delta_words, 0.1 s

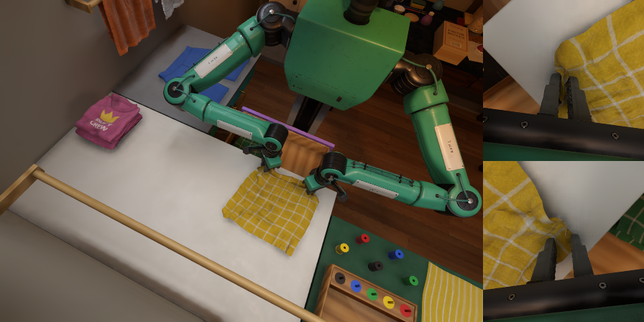R 173 870 471, 1 100 0, -34 0 94, 19. L 351 871 372, 0 100 1, -93 0 -36, 11. Base. Camera 1664, 8 87 49, 100 -9 0

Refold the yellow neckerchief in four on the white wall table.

R right 1 down 2 near 3 tipaway 0 close 10 L left 2 down 2 near 1 tipaway 0 close 1 B500500500
